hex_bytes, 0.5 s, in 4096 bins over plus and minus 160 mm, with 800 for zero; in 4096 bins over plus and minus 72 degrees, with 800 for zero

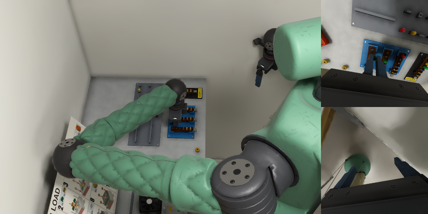R 363 1381 1161, -1 100 0, 68 1 74, 110. L -21 1449 988, -1 100 1, 8 -1 100, 9. Base. Camera 2359, -5 80 59, 100 6 0

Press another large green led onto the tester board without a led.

80080080080080080000077679982F7FF7FC7FFF22800800800
